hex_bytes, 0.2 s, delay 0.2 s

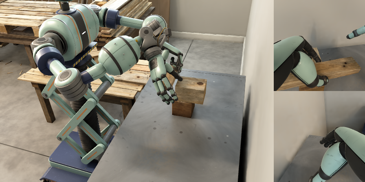R 101 536 762, 62 77 -16, -30 4 -95, 96, tips 15 -13 123, 21 106 124, 4 106 125, -13 107 122. L 101 579 940, -14 80 -58, -95 6 31, 23, tips 16 -20 124, 15 -72 125, 6 -45 63, -10 -43 55. Camera 788, -4 58 82, 100 8 0

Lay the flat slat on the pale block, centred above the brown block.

80080080080080080000080080080080080080080080080080080080078A780855800800800EBC800800800800800800800800800800800800
